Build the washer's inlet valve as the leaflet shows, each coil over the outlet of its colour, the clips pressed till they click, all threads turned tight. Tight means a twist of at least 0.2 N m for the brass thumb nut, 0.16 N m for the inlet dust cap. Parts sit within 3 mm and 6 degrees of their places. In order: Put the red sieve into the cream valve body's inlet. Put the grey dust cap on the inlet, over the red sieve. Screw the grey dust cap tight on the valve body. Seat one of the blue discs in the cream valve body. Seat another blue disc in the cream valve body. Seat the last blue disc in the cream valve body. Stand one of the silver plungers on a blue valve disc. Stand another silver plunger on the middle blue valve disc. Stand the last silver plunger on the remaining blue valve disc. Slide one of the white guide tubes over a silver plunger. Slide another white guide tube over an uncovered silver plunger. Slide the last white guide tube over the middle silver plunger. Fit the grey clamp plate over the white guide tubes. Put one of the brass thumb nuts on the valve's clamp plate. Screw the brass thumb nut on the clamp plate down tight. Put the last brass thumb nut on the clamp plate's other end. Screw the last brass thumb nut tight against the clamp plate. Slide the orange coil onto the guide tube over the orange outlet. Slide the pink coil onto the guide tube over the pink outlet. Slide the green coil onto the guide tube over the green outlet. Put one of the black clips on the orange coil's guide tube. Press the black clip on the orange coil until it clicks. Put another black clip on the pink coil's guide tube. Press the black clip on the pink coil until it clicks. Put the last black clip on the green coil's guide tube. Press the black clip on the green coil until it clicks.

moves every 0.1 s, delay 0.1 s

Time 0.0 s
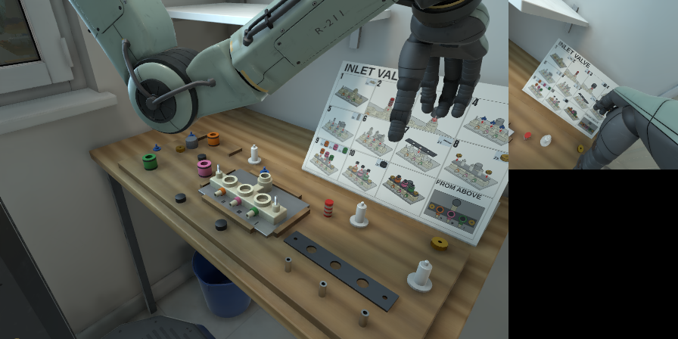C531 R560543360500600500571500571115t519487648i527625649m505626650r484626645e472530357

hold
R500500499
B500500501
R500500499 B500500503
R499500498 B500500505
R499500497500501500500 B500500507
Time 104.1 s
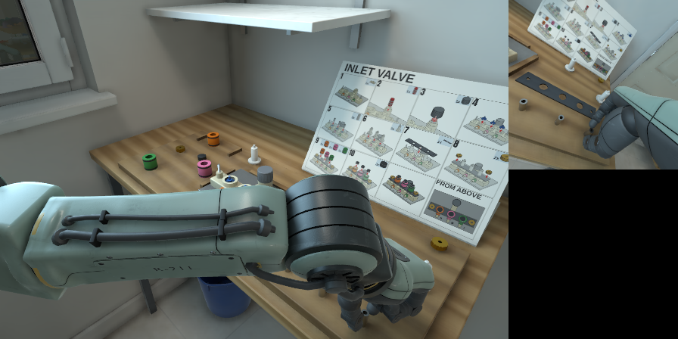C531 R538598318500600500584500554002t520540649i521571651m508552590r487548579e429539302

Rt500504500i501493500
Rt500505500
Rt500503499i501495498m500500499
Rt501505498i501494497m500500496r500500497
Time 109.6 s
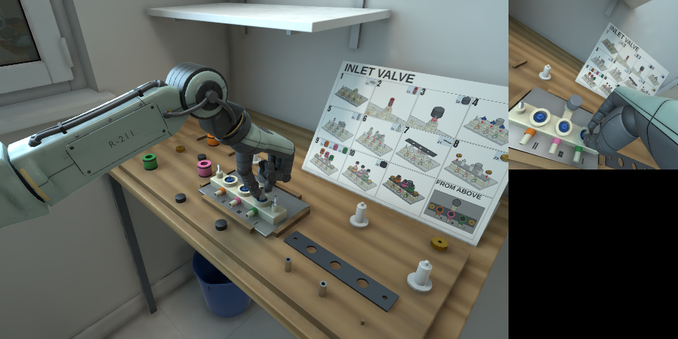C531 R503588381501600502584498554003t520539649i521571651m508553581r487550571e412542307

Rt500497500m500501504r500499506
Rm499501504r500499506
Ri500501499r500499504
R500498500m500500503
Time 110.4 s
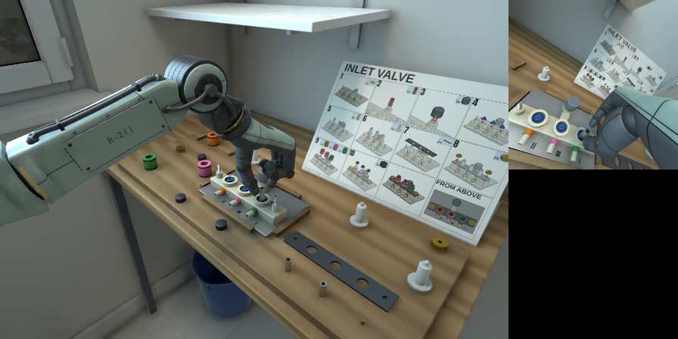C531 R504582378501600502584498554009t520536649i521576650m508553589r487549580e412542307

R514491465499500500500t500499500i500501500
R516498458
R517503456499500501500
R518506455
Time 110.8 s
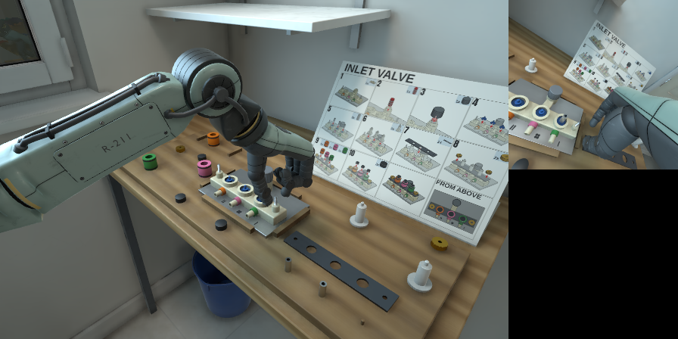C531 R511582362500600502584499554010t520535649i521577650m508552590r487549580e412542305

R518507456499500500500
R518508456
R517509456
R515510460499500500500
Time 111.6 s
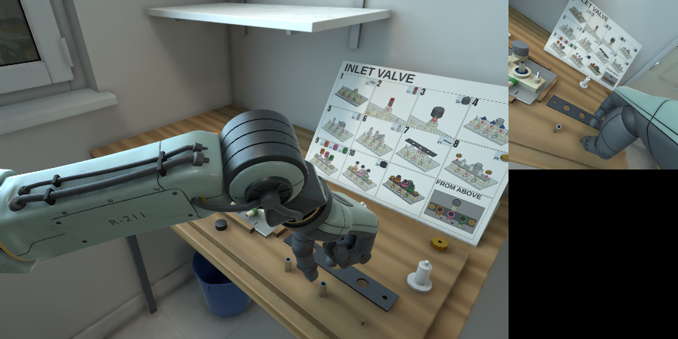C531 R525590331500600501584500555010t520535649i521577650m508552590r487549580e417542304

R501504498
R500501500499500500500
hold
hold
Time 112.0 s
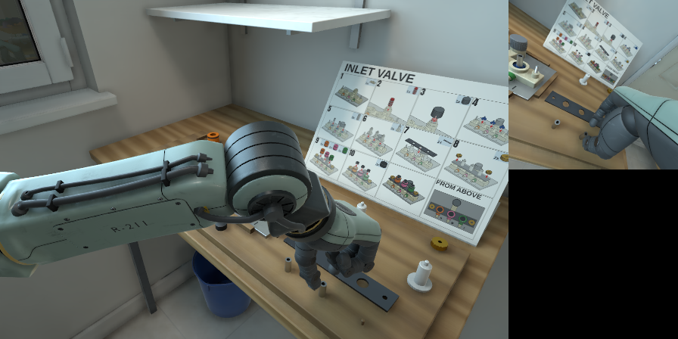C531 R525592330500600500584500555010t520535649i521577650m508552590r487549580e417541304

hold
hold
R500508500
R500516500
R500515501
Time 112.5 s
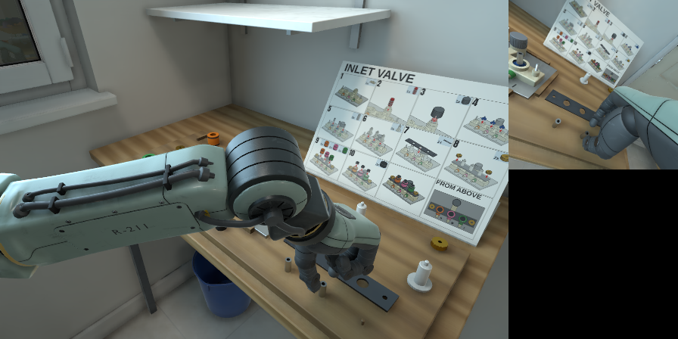C531 R525595330500600500584500555010t520535649i521577650m508552590r487549580e417541304

R500509500t500502500
R500504500t500505500i500497500
Rt500505500
R499500500t500505500i500496500
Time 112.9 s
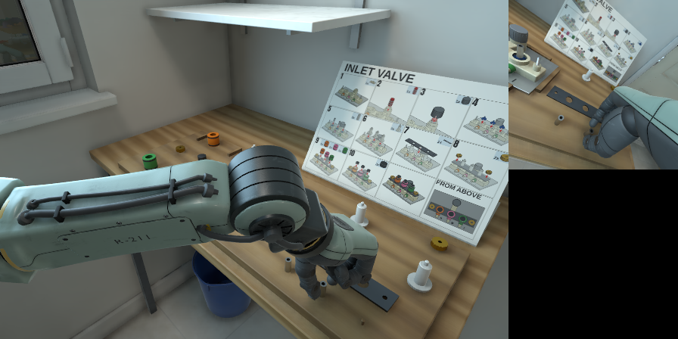C531 R525598330500600500584500555004t520540649i521574650m508552590r487549580e417541304

Rt500505500i500496500
R500500500t500504500
Rt500505500i501496500
Rt500505500i501496500
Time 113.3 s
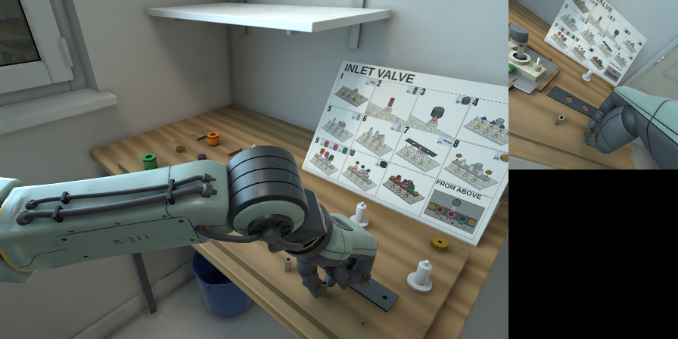C531 R525598330500600500584500555000t520544649i521571650m508552590r487549580e417542304

Rt500502499i500499499
Rt500505498i500496498m500500497r500500497
R500498500m500499496r500500496
R500495500t501505498i501495499
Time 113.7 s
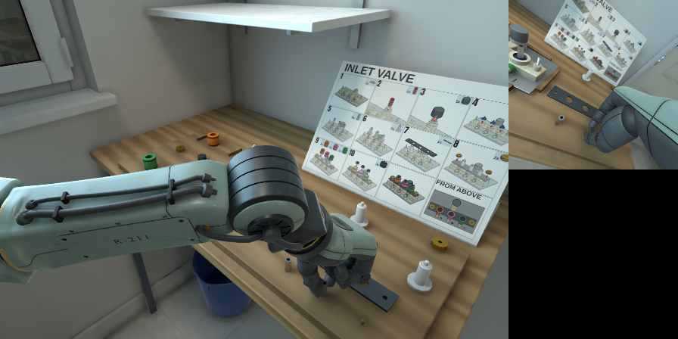C531 R525597330500600500584500555000t519545649i521570650m508552587r487549576e417542304

R500492500m500500496r500500497
R500489500t501503499i500497499m500500496r500501497
R499484502
R497480506m500501498
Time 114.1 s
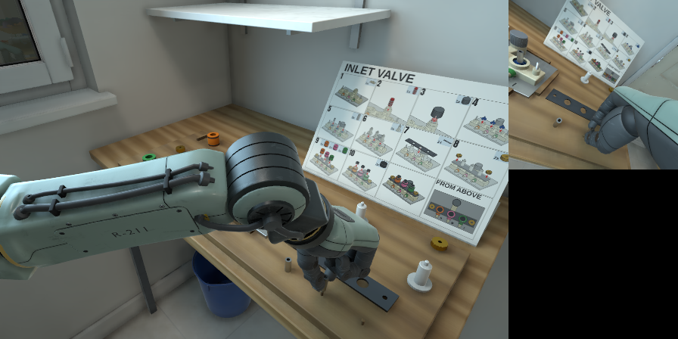C531 R525592331500600500584500555000t519544648i521570650m508552583r487549573e417542304

R492477517
R487476527500500499500
R483481534
R482487538501500500500
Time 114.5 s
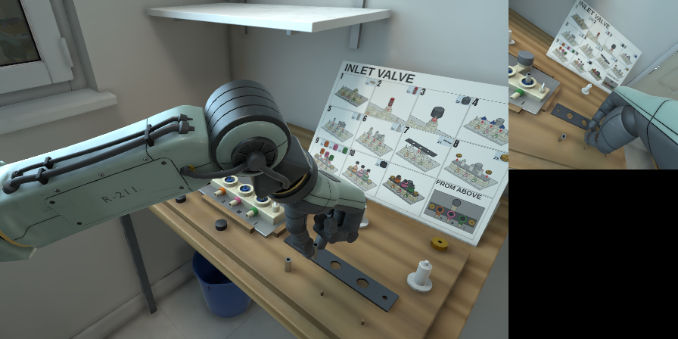C531 R518582343501600500584499555000t519544648i521570650m508553582r487550573e413542304

R482491539
R482494539
R481495539501500500500t501505499i500496499
R481495539501500499500r500500499
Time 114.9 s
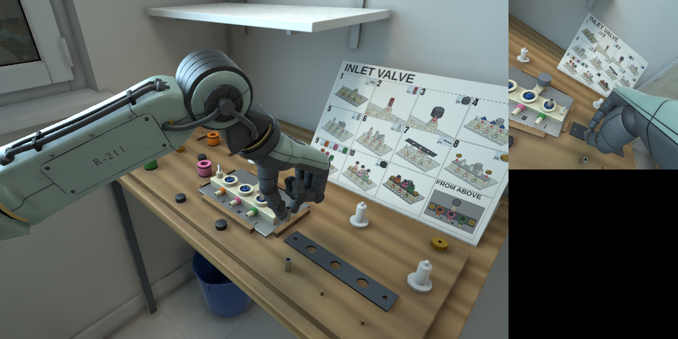C531 R511579358501600500584499554000t519545648i521570650m508553582r487550573e410542305

R481496539m500500499
R481496539r500501499
R481497540t502505499
R482499539502499500500
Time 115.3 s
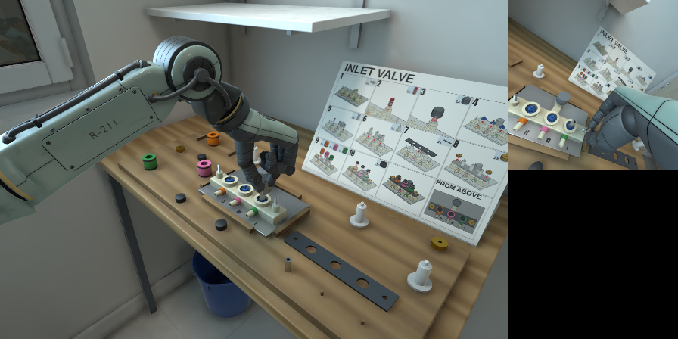C531 R501578376502600500584498554000t520545649i521570650m508553581r487550572e410542306

R483503536
R485508532501500499500
R489511522
R494512511
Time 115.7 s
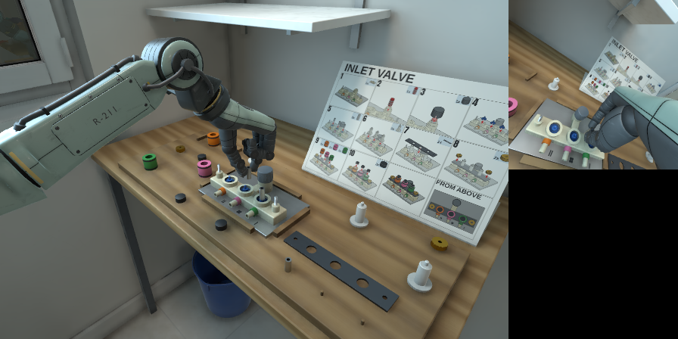C531 R494581390503600501584496554000t520545649i521571650m508553581r487551572e411542308

R498509504t501504499
R499505501t500503499i500497499r500499500
R500502500m500500501
Rr500499501
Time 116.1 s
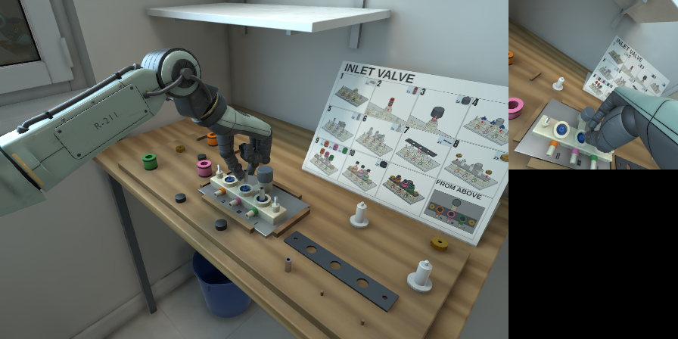C531 R494583390503600502584496555000t520545649i521570650m508553581r487550572e411542308

Rt501504499
hold
hold
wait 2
R498502500499500498500
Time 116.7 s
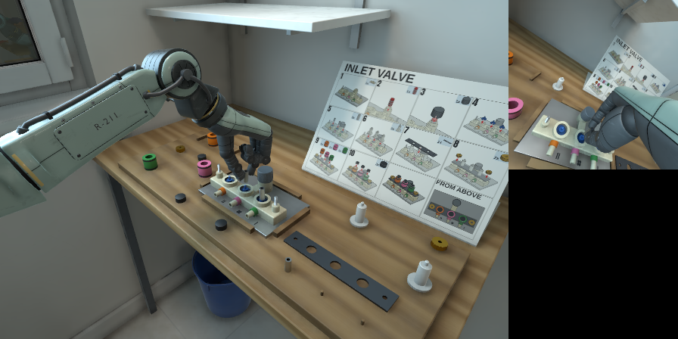C531 R494583390503600502584496555000t520545649i521571650m508553582r487549573e411542307

R497504499498500496500
R498506499
R499506500
R500506500
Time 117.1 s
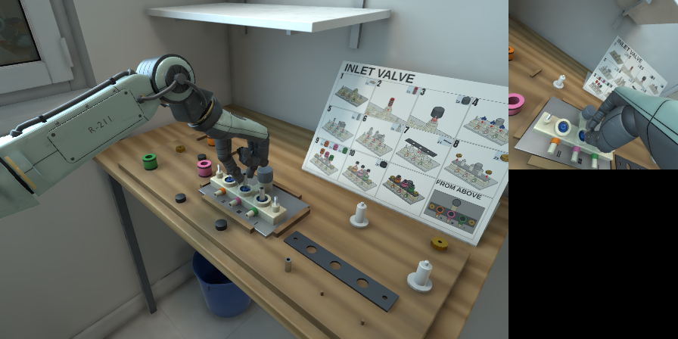C531 R493586390507600500584494555000t520545649i521571650m508553582r487549573e409542306

R500507500
hold
hold
R500500500
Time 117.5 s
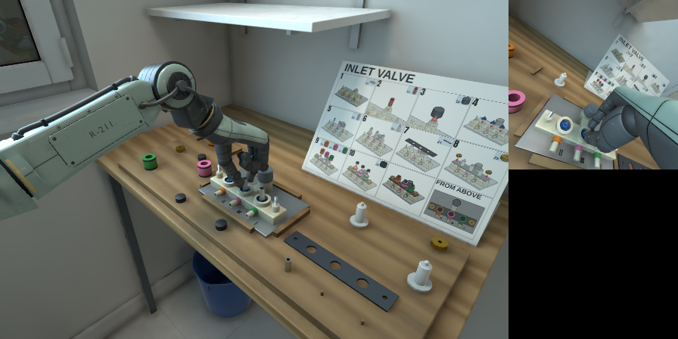C531 R493588390507600500584494555000t520545649i521571650m508553582r487549573e409542306

hold
Rt501503499
Rt500501500i500499500
Rt500499500i500501500
hold
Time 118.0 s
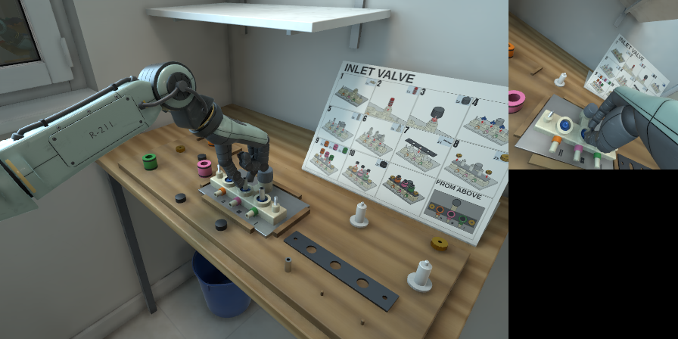C531 R493588390507600500584494555000t520544649i521571650m508553582r487549573e409542306

Rt500499500i500501500
Rt500499500i500501500
Rt500497500i499503500
Rt500496500i499504500
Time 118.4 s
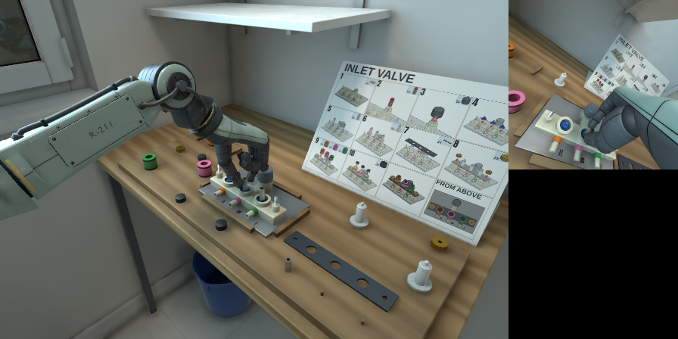C531 R493588390507600500584494555001t519543649i521572650m508553582r487549573e409542306

Rt500494500m500500503r500499503
Rr500499505
Rr500499505
R500497500m500500503r500500504
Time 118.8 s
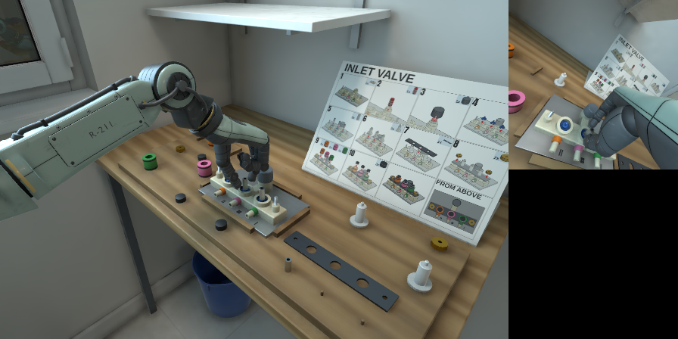C531 R493588390507600500584494555009t519537649i521576650m508553585r487548577e409542306

R500494500
R501489496m499500503
R504485489m499500502
R509486476500500501500m500500502
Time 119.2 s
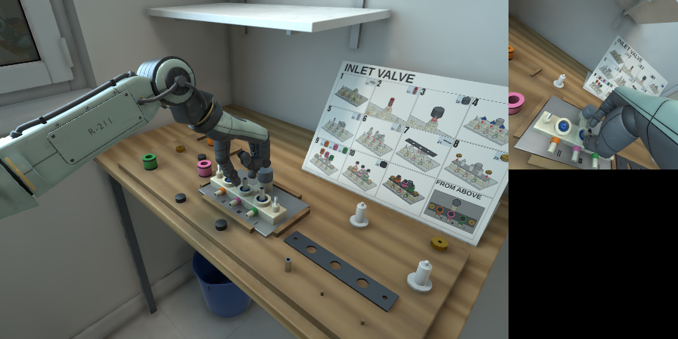C531 R494583388507600501584494555009t519537649i521576650m508553588r487548580e409542306

R513490465500500502500t500499500i500501500
R515496459
R516500458500500501500t500499500
R516503458499500502500
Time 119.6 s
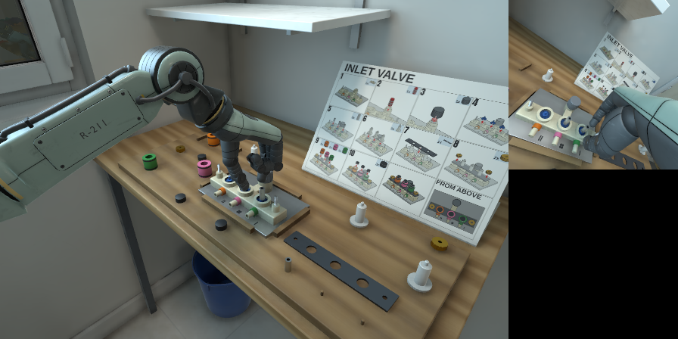C531 R500581373505600501584495555010t519536649i521577650m508553589r487548580e406542303

R516505458
R516507458499500501500
R516509459
R514512463499500501500
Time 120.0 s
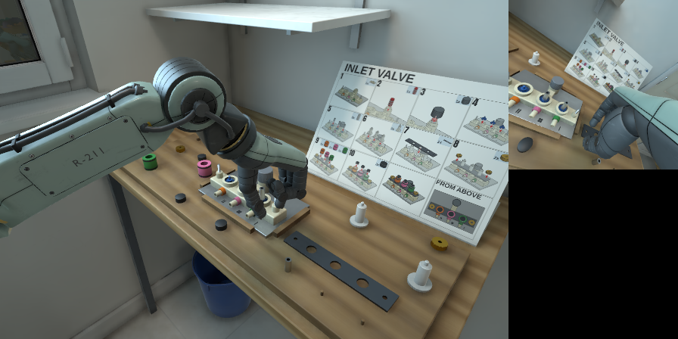C531 R508583355502600501583498555010t519535649i521577650m508553589r487548580e405542303

R512515469499500502500
R508516480
R504515490
R501510496
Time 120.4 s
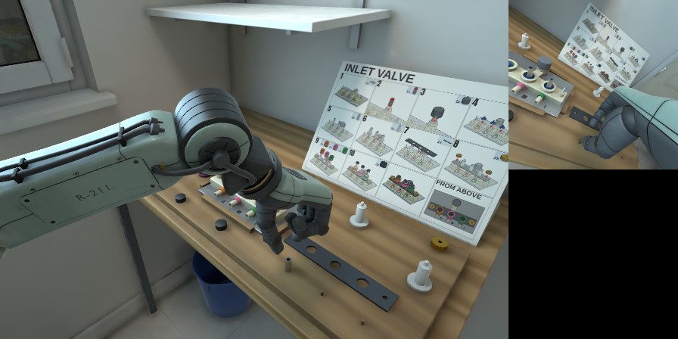C531 R513590343500600500583500555010t519535649i521577650m508553589r487548580e407542303

R500504499
R499502500
hold
R500500500
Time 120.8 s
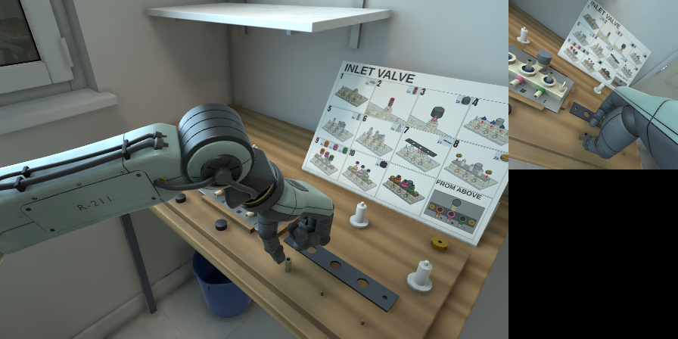C531 R513592343501600500583500555010t519535649i521577650m508553589r487548580e407542303

hold
hold
R500508500
R500515500500500501500
R499514500
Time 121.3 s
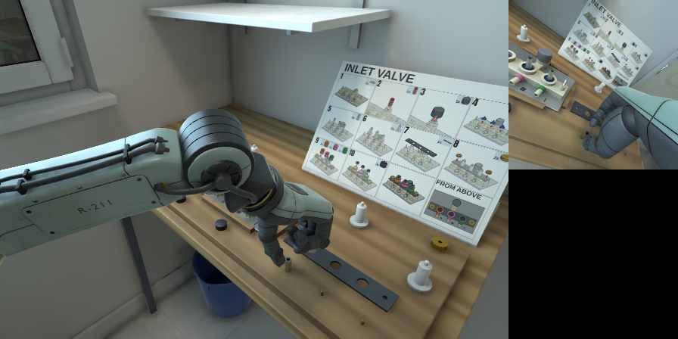C531 R513596343500600500583501555010t519535649i521577650m508553589r487548580e407542303

R500509500t500502500i500499500
Rt500506500i500496500
hold
Rt500505500i500495500
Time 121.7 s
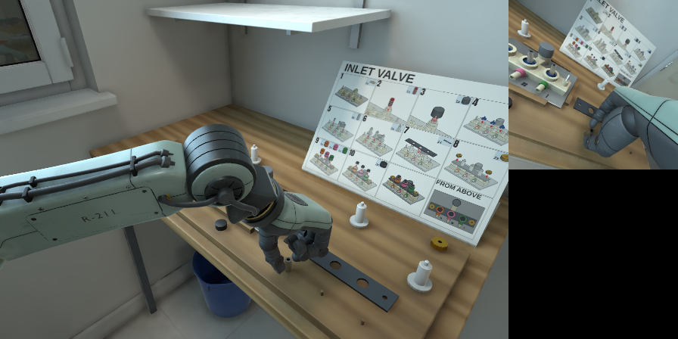C531 R513597343500600500583500555003t519541649i521574650m508553589r487548580e407542303

Rt500505500i500495500
Rt500505500i500495500
Rt500505500i501495500
Rt501503499i501497499
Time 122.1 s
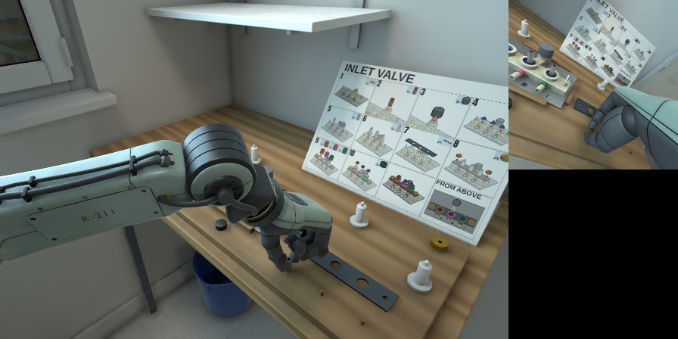C531 R513597343500600500583500555000t519544649i521570651m508553589r487548580e407542303

Rt501505498i501495498m500500497r500500497
Rm500500496r500500496
R500498500t501507498i501493498
R500495500m500500496r500500497
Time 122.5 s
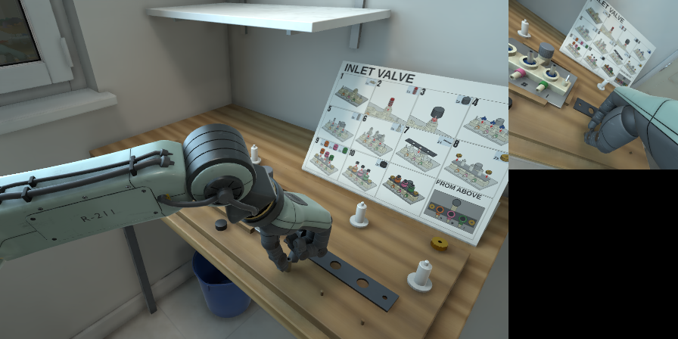C531 R513597343500600500583500555000t519544649i522569650m508553585r487548576e407542303

R500492500m500500496r500500497
R500489500
R499484502m500500497r500501498
R497480506
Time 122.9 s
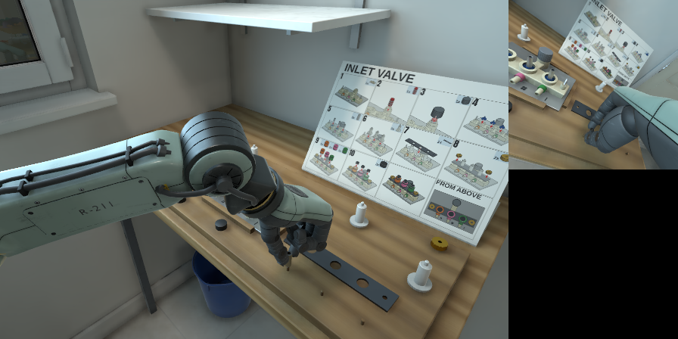C531 R513591343500600500583500555000t519544649i522569650m508553581r487549573e407542303

R493477516
R487476528501500499500r500501499
R483480537
R481485543
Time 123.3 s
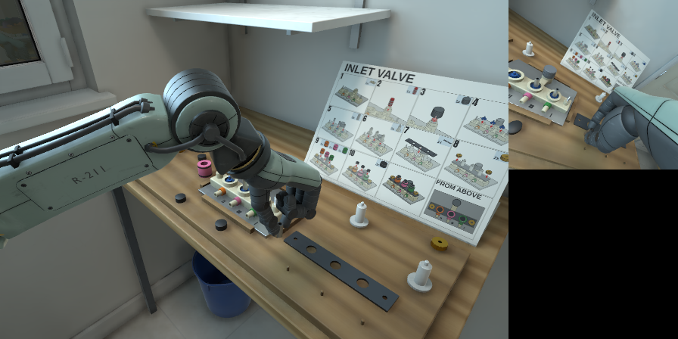C531 R506581356501600500584499555000t519544649i522569650m508553580r487550571e405542303

R481490545
R480493545501500500500
R480494546
R480494546
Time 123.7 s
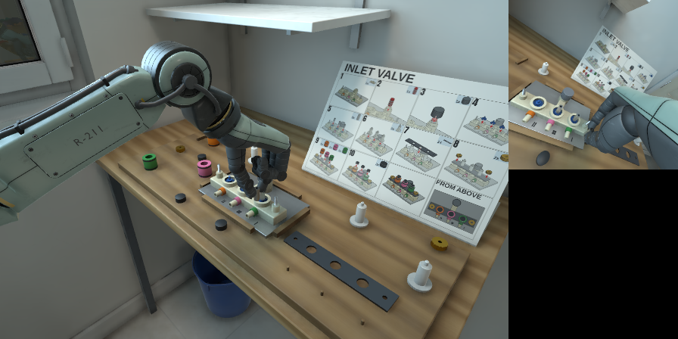C531 R497578374502600500584498555000t519544649i522569650m508553580r487550571e407542303

R480496545501500499500
R480498544
R482503540501499500500
R485507533
